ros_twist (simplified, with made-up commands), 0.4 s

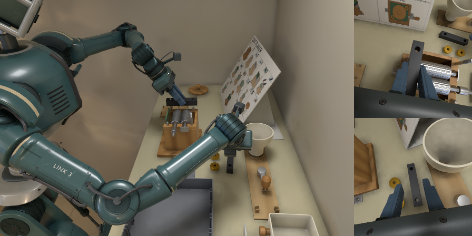R 601 -84 85, 19 63 -76, 96 -28 1, 36. L 473 118 157, 55 -10 -83, -19 -98 -1, 19. Base. Camera 420 -754 618, 3 85 -52, 99 -8 -8

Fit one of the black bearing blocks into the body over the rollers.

right_twist: {linear: {x: 0.000, y: 0.000, z: 0.000}, angular: {x: 0.00, y: 0.00, z: 0.00}}
right_gripper: {position: 0.036}
left_twist: {linear: {x: 0.001, y: 0.000, z: -0.052}, angular: {x: 0.00, y: 0.00, z: 0.00}}
left_gripper: {position: 0.000}
cmd_vel: {linear: {x: 0.000, y: 0.000}, angular: {z: 0.000}}
